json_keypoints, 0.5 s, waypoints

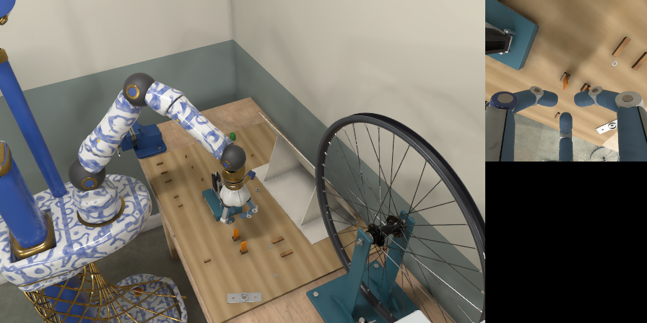R 446 -266 122, -1 1 -100, -1 -100 -1, 26, tips 0 -21 133, 18 10 133, -18 10 132. Base. Camera 127 -1099 1140, 29 69 -66, 90 -42 -4
{"arm": {"points": [447.6, -268.0, 242.4, 446.4, -243.6, 122.7, 446.1, -289.4, 122.1], "thumb": [0.0, -20.9, 132.9], "index": [18.3, 10.1, 132.5], "middle": [-18.1, 10.2, 132.2]}, "base": [0.0, 0.0, 0.000]}

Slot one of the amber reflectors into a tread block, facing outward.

{"arm": {"points": [446.5, -265.8, 203.7, 446.4, -243.3, 83.5, 446.1, -289.4, 83.8], "thumb": [0.0, -20.9, 133.0], "index": [18.7, 10.2, 132.7], "middle": [-18.5, 10.3, 132.4]}, "base": [0.0, 0.1, 0.000]}
